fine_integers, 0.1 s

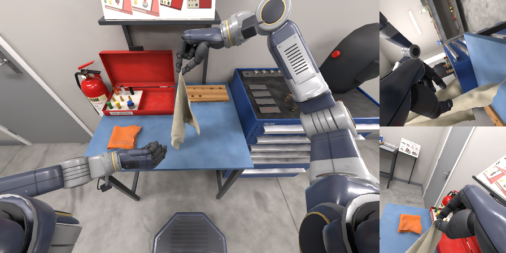R 492 25 1251, -10 49 -87, 36 83 43, 0, tips 14 40 124, 16 52 126, 6 45 63, -10 43 56, -22 42 51. L 362 108 1031, 85 -42 -32, 43 90 -3, 11, tips 15 -28 125, 15 -65 125, 6 -44 75, -10 -40 66, -22 -40 59. Base. Head 0 52. Camera 109 1 1471, 61 0 -79, 0 -100 0
49171,2457,125122,-4842,-28198,-7136,0,1369,4044,12407,1649,5214,12558,625,4525,6263,-1011,4278,5582,-2186,4160,5092,36193,10800,103077,4048,18711,-3356,1140,1455,-2806,12479,1523,-6501,12549,648,-4392,7478,-970,-4035,6556,-2176,-3961,5901,0,0,0,-8,9066

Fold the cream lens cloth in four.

49269,2347,125152,-3258,-28998,-6451,21,1622,5115,12036,1856,4003,12084,626,4451,6278,-1060,4214,5628,-2141,4137,5142,36184,11046,103015,4177,18712,-3385,1172,1459,-2784,12482,1454,-6492,12555,644,-4382,7475,-970,-4036,6527,-2135,-3963,5864,-1,3,0,-10,9066
